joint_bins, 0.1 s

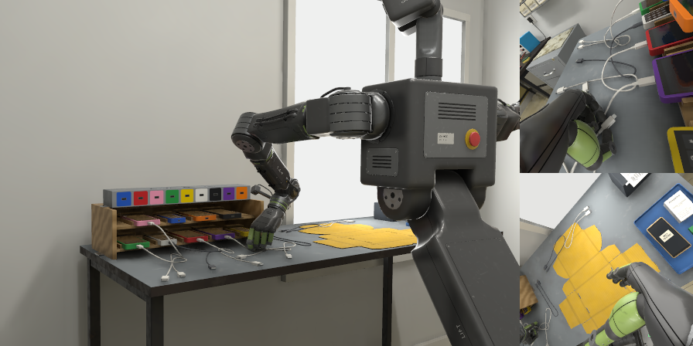R joints 122 78 -122 77 -50 75 -121, 470 -419 270, -4 91 -42, 55 -33 -77, 96, tips 15 -12 123, 21 106 124, 4 106 125, -13 107 122, -28 104 102. L joints 86 20 -123 78 -93 94 7, 466 227 -4, 13 10 -99, 55 -83 -2, 3, tips 18 -36 106, 18 -65 107, 6 -43 74, -10 -40 66, -22 -38 59. Torso joints 425. Base. Camera -868 906 303, 89 -46 -5, -46 -89 1

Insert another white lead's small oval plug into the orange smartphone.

128 128 128 128 128 128 128 255 128 128 128 128 128 128 128 128 128 128 128 128 128 128 128 128 128 128 128 128 128 128 0 128 125 126 128 131 126 128 128 128 128 128 128 128 128 128 128 128 128 128
